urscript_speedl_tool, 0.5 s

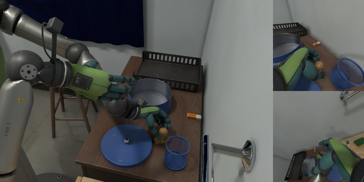R -62 346 507, 34 42 84, 86 22 -46, 96, tips 15 -12 123, 21 106 124, 4 106 125, -13 107 122, -28 104 102. L 110 661 578, 54 75 -37, -57 1 -82, 51, tips 15 -14 124, 21 -80 125, 4 -80 125, -13 -80 121, -28 -83 109. Camera 1548, 1 63 78, 100 -1 0

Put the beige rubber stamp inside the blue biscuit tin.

speedl(in_tool([0.000, 0.000, 0.000, 0.00, 0.00, 0.00]), a=5) # right
rq_move(0) # right
set_thumb([0.000, 0.000, 0.000]) # right
set_index([0.000, 0.000, 0.000]) # right
set_middle([0.000, 0.000, 0.000]) # right
set_ring([0.000, 0.000, 0.000]) # right
set_little([0.000, 0.000, 0.000]) # right
speedl(in_tool([-0.004, 0.000, 0.008, 0.00, 0.00, 0.00]), a=5) # left
rq_move(144) # left
set_thumb([0.000, -0.010, 0.000]) # left
set_index([0.000, 0.010, 0.000]) # left
set_middle([0.000, 0.010, 0.000]) # left
set_ring([0.000, 0.010, 0.000]) # left
set_little([0.000, 0.013, -0.001]) # left
